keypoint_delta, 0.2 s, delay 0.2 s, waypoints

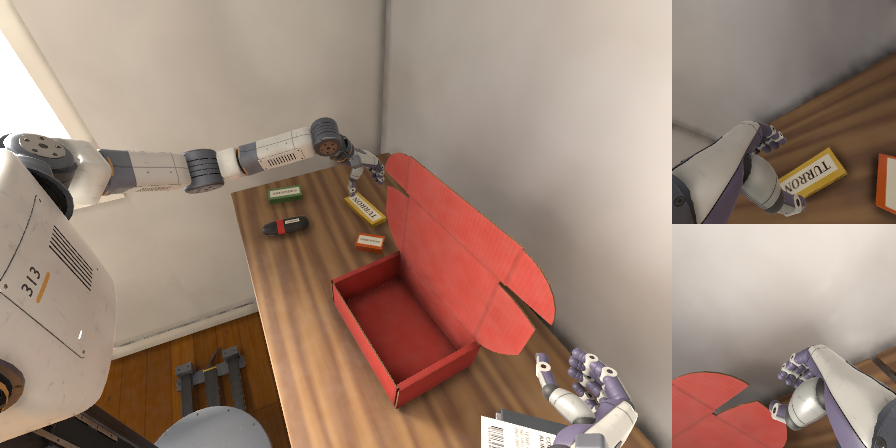R 286 489 217, -1 28 96, 100 0 1, 32, tips 15 23 124, 21 70 125, 4 71 126, -12 71 122, -27 73 109. L 53 629 808, 3 100 2, -85 3 -53, 80, tips 15 1 124, 21 -94 126, 4 -94 125, -13 -94 122, -28 -95 107. Camera 735, -4 69 72, 100 6 0

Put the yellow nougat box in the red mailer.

R499500500506500501497499500t500499500i500499500m500500500r500500500l500500500 L500528501507500506492501496t500495501i500503500m500505500r500505500l500504501
